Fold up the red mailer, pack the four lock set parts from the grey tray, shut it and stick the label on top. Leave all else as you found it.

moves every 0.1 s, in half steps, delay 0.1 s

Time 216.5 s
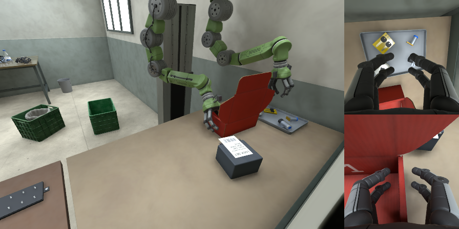C529 R559609413529566431410495457048t519467646i518531646m482531646r482465646e478558500 L653583460524596487551476417034t519525647i518475647m482475647r482525647e589546524

Rr500502500 L524518482483402520500
Rr500502500 L524518482483400520500
Rm500501500 L523518483484400518500
L524518485487400518500
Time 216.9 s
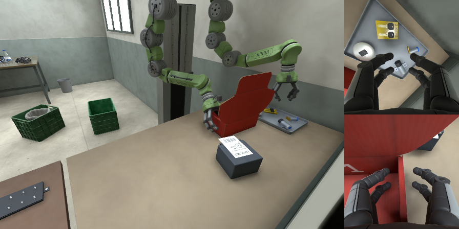C529 R559609413529566431410495457050t519467646i518533646m482532646r482466646e478558500 L659588455517598491597482484035t519526647i518475647m482474647r482525647e598546516

L523518483489400517500
R499496501 L524518482491398517500
R499476501 L524518482493398516500
R499452501 L524518482496398513500
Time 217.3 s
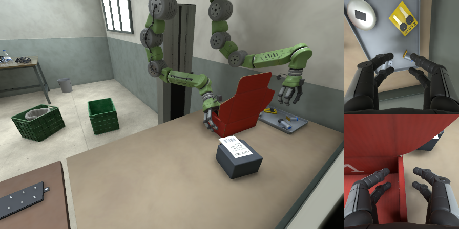C529 R559608413529566431410495457050t519467646i518533646m482533646r482467646e478558500 L664592452510599495588494547035t519526647i518475647m482474647r482525647e604545511

R499436501 L523520483497398511500
R499428501 L523518483497400511500
R499436501 L520516486499408510500
R499450501 L518512487500420508500
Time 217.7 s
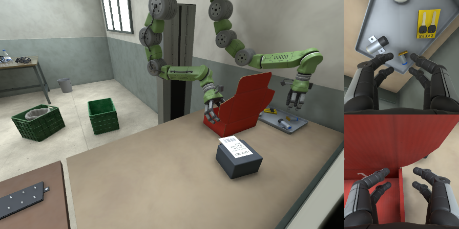C529 R560593414529566431410495457050t519467646i518533646m482533646r482467646e477556500 L669597448503600499528500596035t519526647i518475647m482474647r482525647e613540503

R499472501 L513508490500442506500
L506504494500462503500
L501502499501482501500
L500498500500494500500
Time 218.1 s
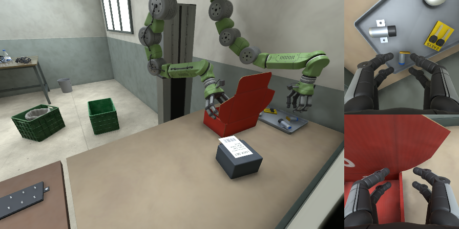C529 R560590414529566431410495457050t519467646i518533646m482533646r482467646e478556500 L671598446500600500498500600035t519526647i518475647m482474647r482525647e616538501

hold
L497498503
hold
hold
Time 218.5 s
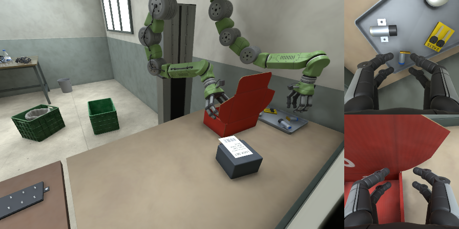C529 R560590414529566431410495457050t519467646i518533646m482533646r482467646e478556500 L672598446500600500497500600035t519526647i518475647m482474647r482525647e616537500

R497498500
L496498501
hold
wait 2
L497520503500506500500
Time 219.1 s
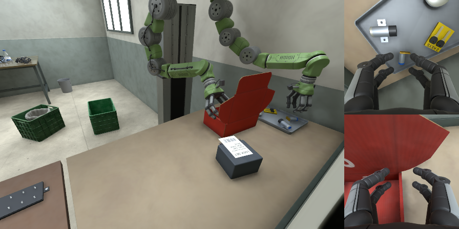C529 R559590413529566431410495457050t519467646i518533646m482533646r482467646e478556500 L671598446500600500497500600035t519526647i518475647m482474647r482525647e616538500

L496540504500510500500
L496548504500510500500
L497542503499506499500
L497540503499504499500
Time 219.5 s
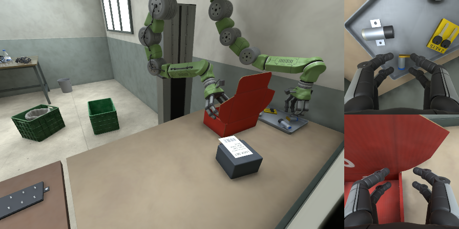C529 R559590413529566431410495457050t519467646i518533646m482533646r482467646e478556500 L671606447499600500503500600035t519526647i518475647m482474647r482525647e616539501

L499536501
L499532501
L499526501
L497516503
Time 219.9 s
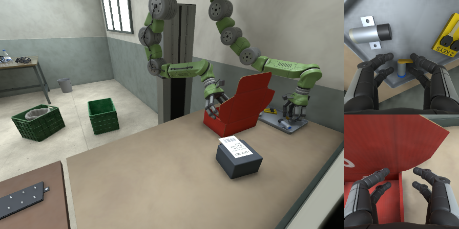C529 R559590413529566431410495457050t519467646i518533646m482533646r482467646e478556500 L671615447500600500504500600035t519526647i518475647m482474647r482525647e617539500

L499504501
hold
Lr500501500
Lt500497500i500503500m500503500r500497500
Lt500492500i500509500m500509500r500491500
Lt500496500i500503500m500503500r500497500
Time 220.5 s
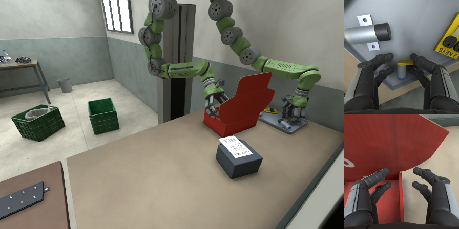C529 R559590413529566431410495457050t519467646i518533646m482533646r482467646e478556500 L671616447500600500504500600034t519525647i518475647m482475647r482525647e617539500

Lt500495499i500509498m500508498r500492498
Lt500489496i500517494m500516494r500484494
Lt500484493i500524490m500524490r500476490
Lt500487495
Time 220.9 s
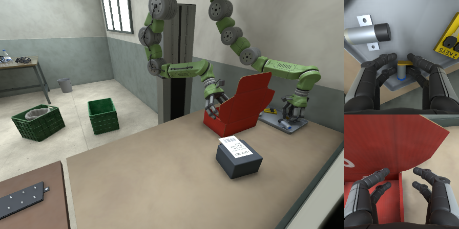C529 R559590413529566431410495457050t519467646i518533646m482533646r482467646e478556500 L671616447500600500504500600016t519517645i518485645m482484645r482516645e617539500

Li500509496
Lt500498500i500502500m500515494r500485494
Lt500505502i500493503m500505498r500495498
Lt500509503i500489504m500501500r500499500
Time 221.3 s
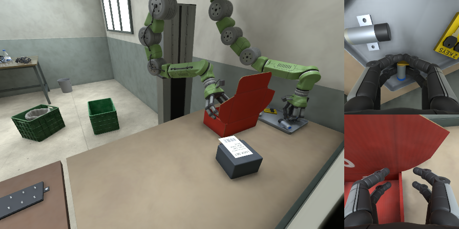C529 R559590413529566431410495457050t519467646i518533646m482533646r482467646e478556500 L671616447500600500504500600000t519509643i518496641m482484645r482515645e617539500

Lt500507503
Lt500498500i500501500m500510497r500490497
Lt500489496i500514494m500518492r500482492
Lt500488495i500516493m500520491r500480491
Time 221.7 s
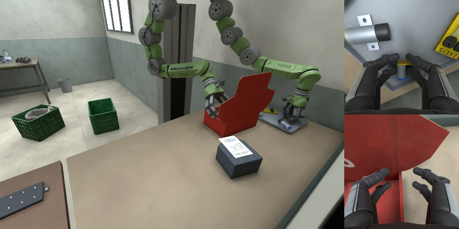C529 R559590413529566431410495457050t519467646i518533646m482533646r482467646e478556500 L671616447500600500504500600003t519511644i518492643m482484645r482515645e617539500

Lt500493496
Lt500499499i500503499m500515494r500485494
Lt500505502i500493503m500506499r500495499
Lt500509503i500489504m500501500r500499500
Lt500507503
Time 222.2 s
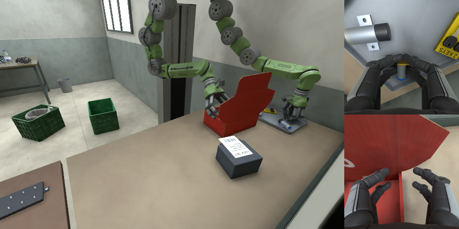C529 R559590413529566431410495457050t519467646i518533646m482533646r482467646e478556500 L671616447500600500504500600001t519511644i518494642m482484646r482516646e617539500

Lt500499499i500502499m500510496r500490496
Lt500489496i500514494m500518492r500482492
Lt500488495i500516493m500520491r500480491
hold
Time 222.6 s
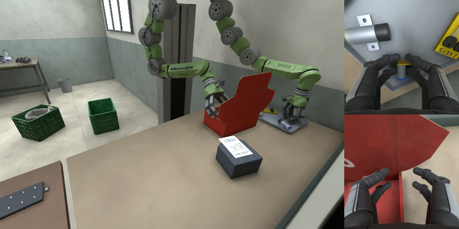C529 R559590413529566431410495457050t519467646i518533646m482533646r482467646e478556500 L671616447500600500504500600000t519509643i518495641m482484645r482515645e617539500

Lt500498499i500503499m500516494r500485494
Lt500506502i500493503m500506498r500495498
Lt500509503i500488504m500501500r500499500
Lt500507503i500490504
Lt500498500i500502500m500509497r500490497
